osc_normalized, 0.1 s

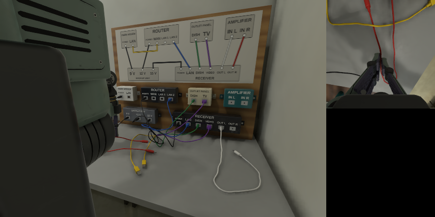R 570 215 857, 0 0 -100, -97 -25 0, 4. Base. Camera 80 -220 1130, 90 35 -25, 35 -94 -2

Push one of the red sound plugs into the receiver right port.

[-0.014, 0.093, 0.037, -0.001, -0.005, -0.022, 0.90, 0.000, 0.000, 0.000]
